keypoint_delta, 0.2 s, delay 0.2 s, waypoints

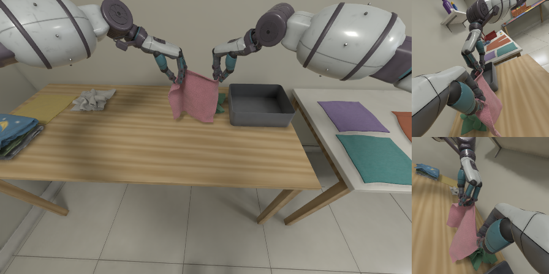R 56 311 592, -14 98 13, -72 -19 66, 0, tips 19 52 151, 26 71 157, 6 60 153. L -117 316 587, 16 99 5, -94 17 -29, 0, tips 16 -51 153, 29 -66 155, 4 -69 157. Base. Head 0 49. Camera 1396, 0 75 66, 100 0 0

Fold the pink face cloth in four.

R498501500503500499504501500t505522490i503471489m501494497 L499500501497500500506498502t510472488i500521492m502517492 B500500500 E497500
